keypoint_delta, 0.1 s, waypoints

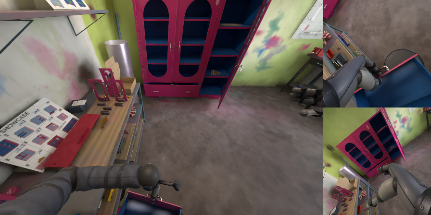R 375 183 224, -77 33 55, 59 4 81, 96, tips 15 -12 123, 21 106 124, 4 106 125, -13 107 122, -28 104 102. L -37 642 81, -13 81 -57, -16 -59 -79, 2, tips 15 -35 124, 22 -51 124, 7 -52 124, -10 -43 56, -22 -42 51. Base. Camera 1569, 0 68 74, 100 0 0

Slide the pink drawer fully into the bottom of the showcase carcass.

R500501503500499499500500499t500500500 L500500504501500501499495494t502480492i499507497m498511494r500501500l500500500 B480500501
